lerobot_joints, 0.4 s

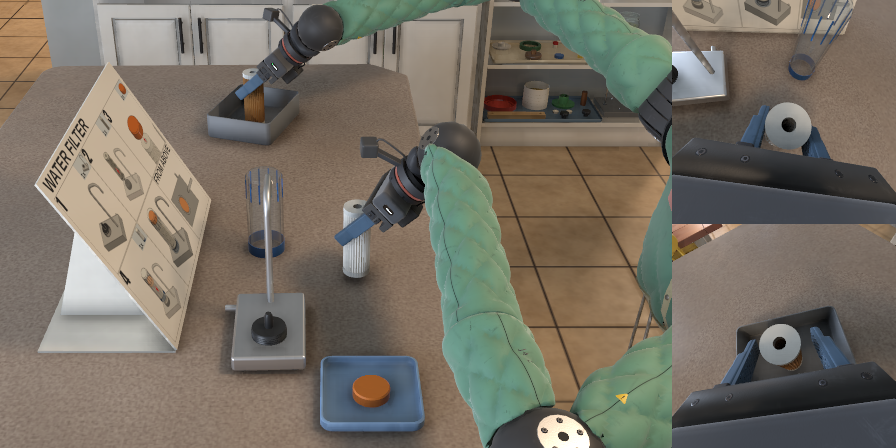R joints 124 68 -123 105 -123 61 68, 865 -545 89, 69 -26 -67, -35 -94 0, 72. L joints 87 40 -76 130 -125 85 68, 686 20 85, 65 -24 -72, -34 -94 0, 41. Torso joints 529. Camera 748 1160 781, -3 -86 -52, -100 3 1
{"right_j1.pos": 123.7, "right_j2.pos": 67.9, "right_j3.pos": -123.3, "right_j4.pos": 105.4, "right_j5.pos": -122.6, "right_j6.pos": 60.6, "right_j7.pos": 67.7, "right_grip.pos": 66, "left_j1.pos": 86.5, "left_j2.pos": 39.8, "left_j3.pos": -75.5, "left_j4.pos": 130.1, "left_j5.pos": -125.4, "left_j6.pos": 84.9, "left_j7.pos": 68.4, "left_grip.pos": 37, "t1.pos": 529.0}

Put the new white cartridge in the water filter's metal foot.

{"right_j1.pos": 129.0, "right_j2.pos": 67.0, "right_j3.pos": -121.3, "right_j4.pos": 108.8, "right_j5.pos": -114.6, "right_j6.pos": 67.7, "right_j7.pos": 63.8, "right_grip.pos": 84, "left_j1.pos": 90.0, "left_j2.pos": 43.2, "left_j3.pos": -72.6, "left_j4.pos": 129.2, "left_j5.pos": -120.1, "left_j6.pos": 87.3, "left_j7.pos": 67.5, "left_grip.pos": 28, "t1.pos": 530.4}
